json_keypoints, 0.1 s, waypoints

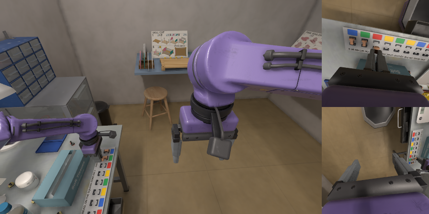R 342 -106 375, 0 0 -100, 0 100 0, 94. L 560 247 73, -1 0 -100, -100 1 1, 9. Base. Camera 137 -6 668, 80 -6 -60, -7 -100 0
{"right": {"points": [342.0, -106.0, 495.2, 342.1, -163.0, 375.2, 342.0, -49.0, 375.2]}, "left": {"points": [561.4, 246.5, 192.8, 545.8, 246.9, 72.9, 575.1, 246.7, 72.7]}, "base": [0.0, 0.0, 0.000]}

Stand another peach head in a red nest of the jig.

{"right": {"points": [341.6, -106.3, 495.3, 341.8, -163.4, 375.3, 341.7, -49.4, 375.3]}, "left": {"points": [559.7, 248.5, 171.7, 545.4, 248.7, 51.8, 572.7, 248.1, 51.7]}, "base": [-0.2, 0.0, 0.000]}
